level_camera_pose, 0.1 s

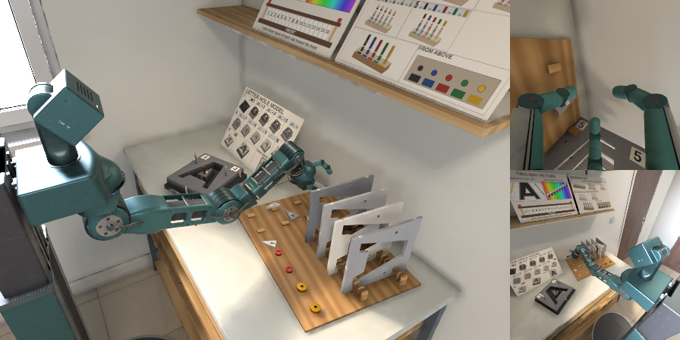R 261 760 1073, 81 52 29, 59 -75 -31, 63, tips 0 -41 152, 34 20 152, -34 20 152. Base. Camera 1713, 0 55 83, 100 -1 0
R565690518581552529559425469063t500500500i500500500m500500500 B500500500

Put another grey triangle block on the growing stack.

R566692515579560514554443438064i500501500m500501500
